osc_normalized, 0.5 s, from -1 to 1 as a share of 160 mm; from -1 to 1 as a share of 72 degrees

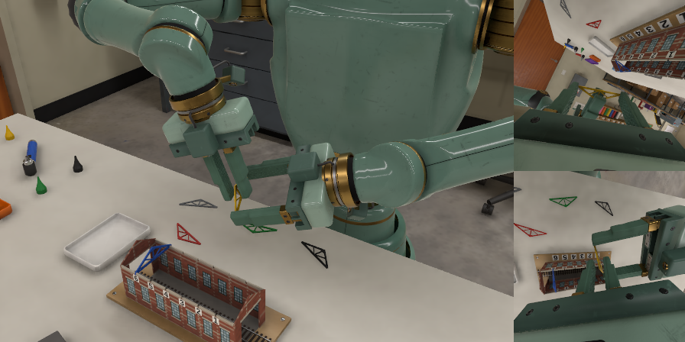R 491 -55 174, -8 32 -94, -18 93 33, 16. L 484 -41 166, 17 -93 -33, 93 27 -26, 74. Camera 984 230 550, -76 -39 -52, -46 89 0

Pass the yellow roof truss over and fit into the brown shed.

[-0.001, 0.002, 0.000, 0.000, 0.000, 0.000, 1.00, 0.000, 0.000, 0.000, 0.000, 0.000, 0.000, -0.26]
